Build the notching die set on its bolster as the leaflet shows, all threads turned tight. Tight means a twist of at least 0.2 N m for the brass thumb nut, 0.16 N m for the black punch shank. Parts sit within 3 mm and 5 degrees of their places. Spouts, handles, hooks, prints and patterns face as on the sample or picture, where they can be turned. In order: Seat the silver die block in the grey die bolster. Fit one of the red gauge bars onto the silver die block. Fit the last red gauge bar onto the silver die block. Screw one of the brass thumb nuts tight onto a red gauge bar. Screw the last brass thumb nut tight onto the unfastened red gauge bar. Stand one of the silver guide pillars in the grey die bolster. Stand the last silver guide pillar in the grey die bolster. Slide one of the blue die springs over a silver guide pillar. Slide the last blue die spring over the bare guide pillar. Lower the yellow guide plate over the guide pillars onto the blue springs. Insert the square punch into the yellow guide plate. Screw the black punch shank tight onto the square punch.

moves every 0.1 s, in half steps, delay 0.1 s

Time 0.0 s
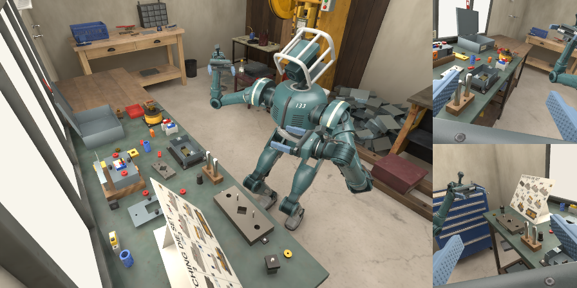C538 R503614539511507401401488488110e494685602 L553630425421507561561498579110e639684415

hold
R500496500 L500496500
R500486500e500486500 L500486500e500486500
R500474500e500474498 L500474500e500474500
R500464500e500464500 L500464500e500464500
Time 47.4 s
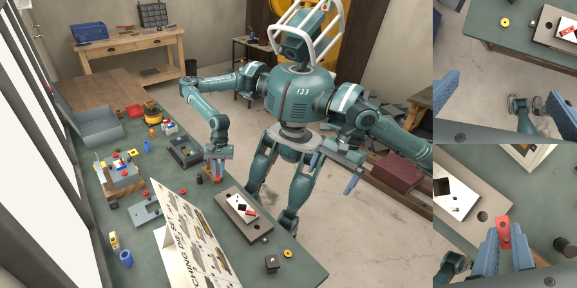C538 R498672413496594465401500512015e464614497 L581638373476595481437500578110e659624380

R570504440500508500500e544492419
R555520455500506500500e539506436
R535530471500504500500 Le504496501
R516528487
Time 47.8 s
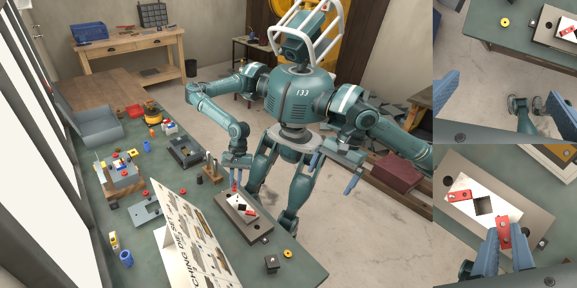C538 R513673400493593465402499518015e473613480 L581638373476595481437500578110e658625379

R503522495
R500512500
hold
hold
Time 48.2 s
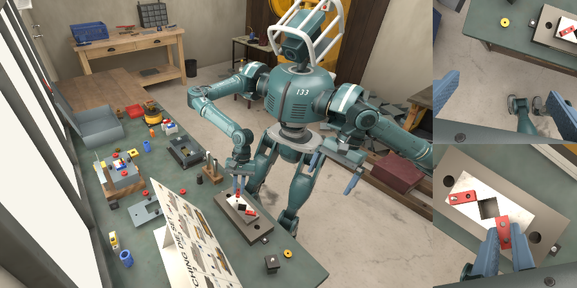C538 R515678398493593465402500519015e474616477 L581638373476595481437500578110e659624379

R498506500
R496514499
R496518499
R498516498
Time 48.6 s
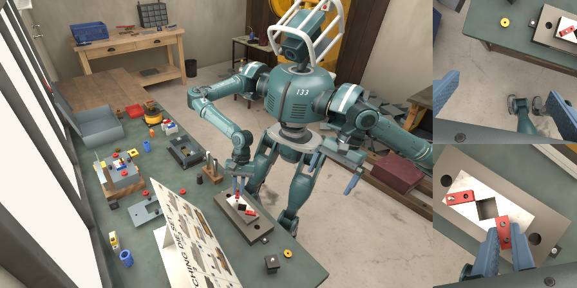C538 R515680398493593465402500518015e474617477 L581638373476595481437500578110e659624379

R500514500
R500512500
R500508500
hold
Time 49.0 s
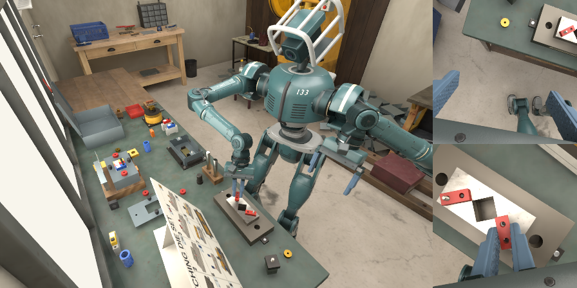C538 R515683398493593465402500518015e475618477 L581638373476595481437500578110e659624379

hold
hold
R500504500
R500508500
R500512500
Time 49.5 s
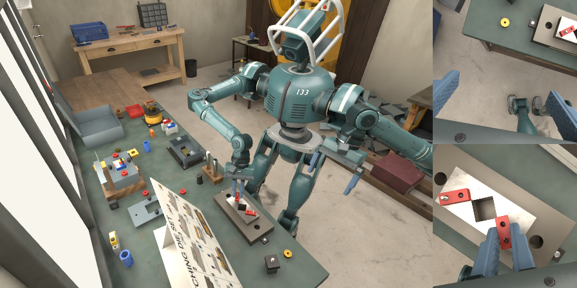C538 R515683398493593465402500518015e475619477 L581638373476595481437500578110e659624379

R500514500
R500512500
R500510500
hold
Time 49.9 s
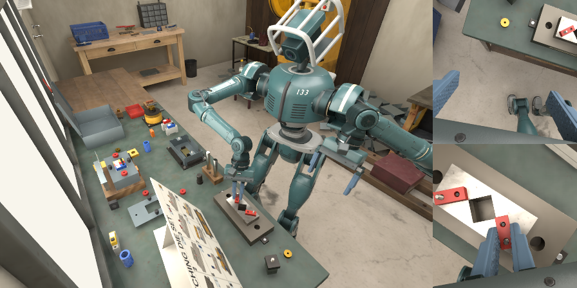C538 R514686398493593465402500519015e475620477 L581638373476595481437500578110e659624379

hold
R500506500502500498519 L495508497500500498460
L490516492502500498460
R500506500 L483530485503500495460
R500502502 L478542478505502493460
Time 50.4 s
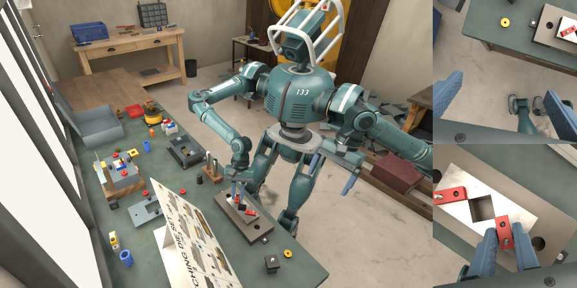C538 R515686398494594466402500518025e475621477 L580640372477595481437500578098e658625379

R496494501 L468558471507502493460
R496480503 L459570465508502490464
R497460507500502500500 L456576461508502488500
R491446516 L456580461508502488500
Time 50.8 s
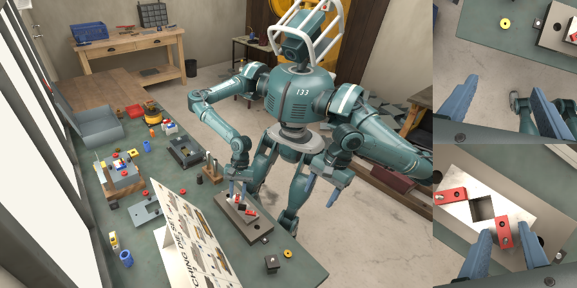C538 R514684398494594466402500519034e474620477 L573652366482598486438500579062e651630377

R476440535500504500500 L456580461508502488500
R465442553502508500500 L454580460508502488500
R456448569502510500500 L454578460508502488500
R451452578502512500500 L459574463508502490500
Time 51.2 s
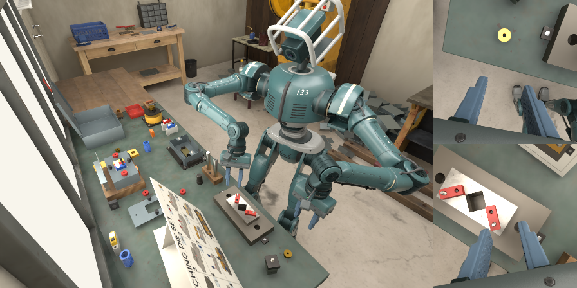C538 R510672406492594466402500522034e470613485 L563670357492599494440500580044e638637375

R447456585502512500500e466474590 L466562468507502493500
R445458587502512500500e471472597 L473548474503500493500
R445458587502512500500 L481530483501500496500
R445458587502512500500 L488518490
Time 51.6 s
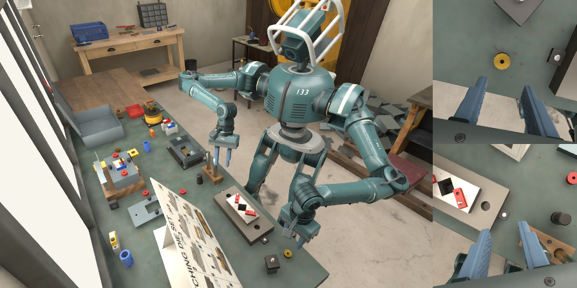C538 R498662424490594467405500531034e462607504 L556684350499600499440500580044e626641375

R445458587502512500500 L495508495500500500500
R445460587504512497500
R445458585504512497500
R445458585502512500500
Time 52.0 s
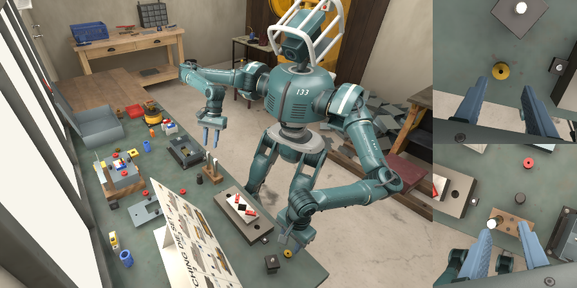C538 R486652443488594469408501539034e460606527 L554687349500600500440500580044e624642375

R447460585502512500500
R448462583502512500500
R454466571502510500500
R463474556502508500500
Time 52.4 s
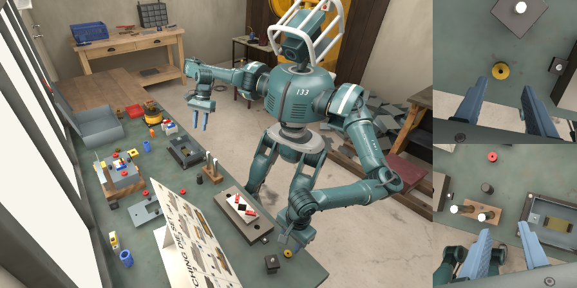C538 R475644462485595471412501548034e464608549 L554687349500600500440500580044e624642375

R476482537502506500500
R486490523502504500500
R492496510
hold
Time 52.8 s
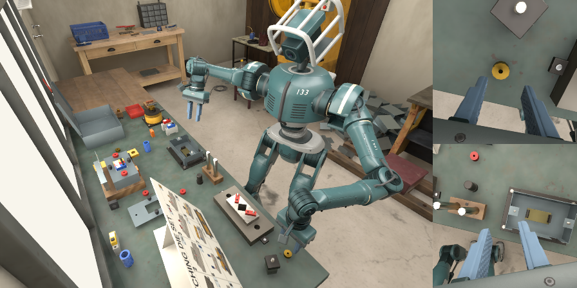C538 R469639471485595473414501551034e467609557 L554687349500600500440500580044e624642375

hold
R500500500
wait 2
L500500498
L498500498
hold
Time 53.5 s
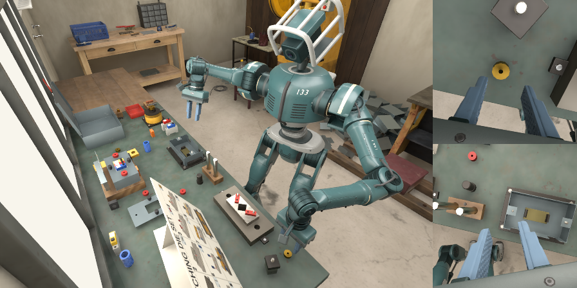C538 R469639471484595473414501552034e467610557 L554687348500600500440500580044e624642375

hold
hold
L502506498
L501514494
L500526490
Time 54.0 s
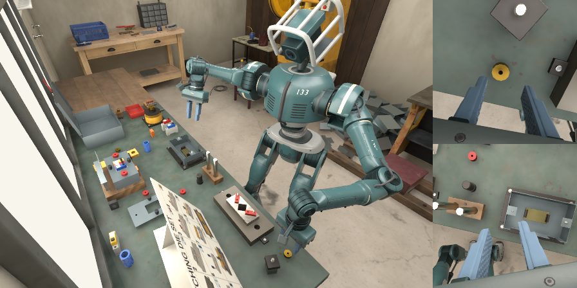C538 R469639471484595473414501552034e467610557 L554687348500600500440500580044e624642375

L498534488
L501536492
L501534496
L500526500
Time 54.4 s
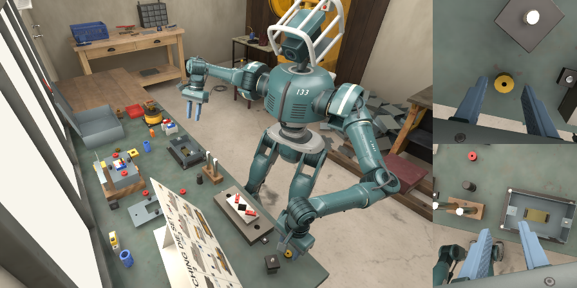C538 R468639471484595473414501552034e467610557 L554694346500600500440500580044e623644376

L500516500
hold
hold
hold
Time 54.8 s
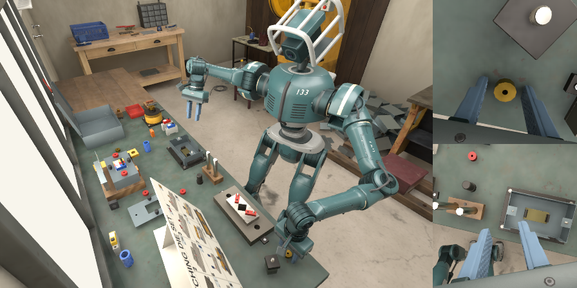C538 R469639471484595473414501552034e467610557 L554698346500600500440500580044e623646376

L500500500500500500460
L500500500502500500460
L500500500502500500460
L498500500500500500466
hold
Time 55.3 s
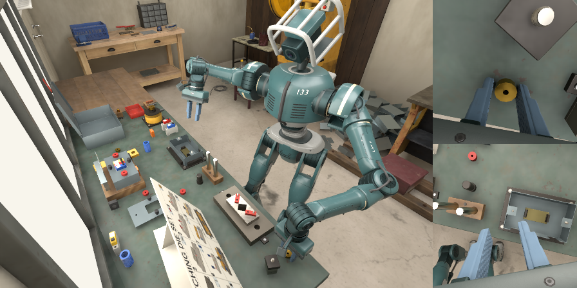C538 R469639471484595473414501552034e467610557 L554698346500600501440500580025e623646376

hold
L500500500
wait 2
L500492500
L500482500
L497466505500502500500
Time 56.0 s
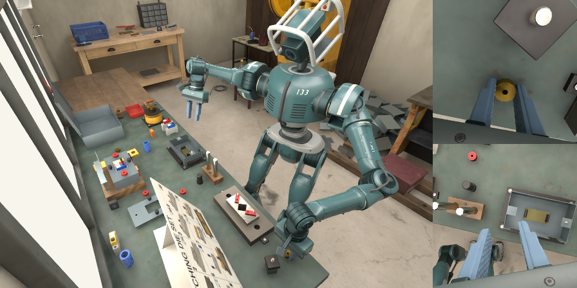C538 R469639471484595473414501552034e467610557 L554697346500600500441500580023e622645376

L490454512500504500500
L478448526500508498500
L467446543500512498500
L456448557500514500500
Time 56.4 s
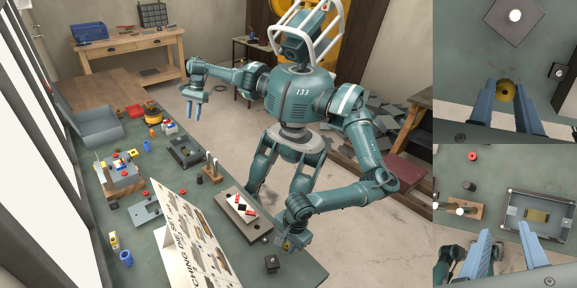C538 R469639471484595473414500552034e467610557 L552688349500600500443500582023e621642375

L449452564500516500500
L446456569500518500500e457476498
L446460571500520500500e457462496
L446468569502520500500e455466500
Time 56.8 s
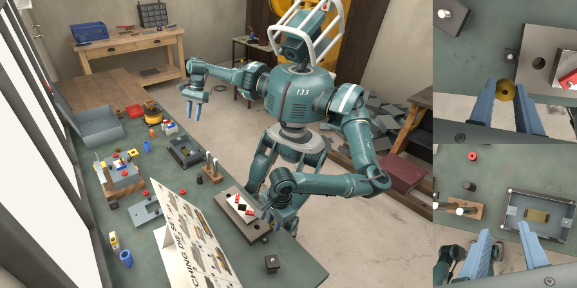C538 R469639471484595473414500552034e467610557 L541677363500600500454501589023e613639374

L449480564502518500500e452468503
L461502552500514500500e468480504
L476520533500508502500e480494504
L487524517e492506503
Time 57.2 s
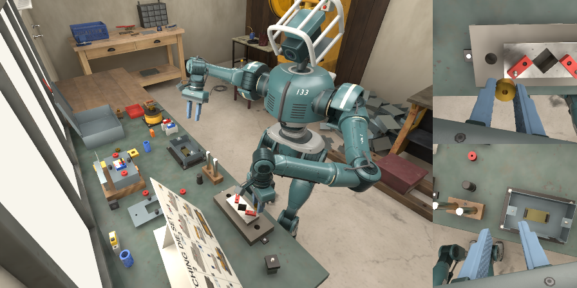C538 R468639471484595473414501552034e467609557 L530673376501600500466501594023e603632375

L497518505e498510502
L500510500
hold
hold
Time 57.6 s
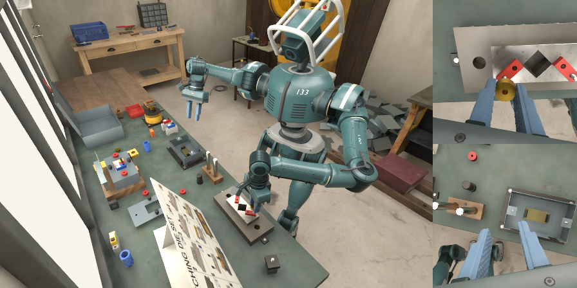C538 R469639471484595473414501552034e467609557 L528677378500600500467500594023e602633375

L500506500500500498500
L500510500
L500512500500500498500
L500514500500500498500
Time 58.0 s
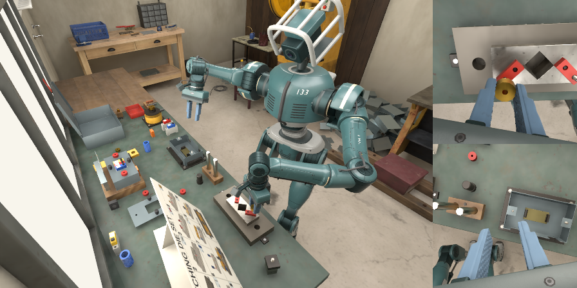C538 R468639471484595473414501552034e467609557 L528679378501600500467500594023e602634376

L500514500
L500512500
L500510500
L500508500
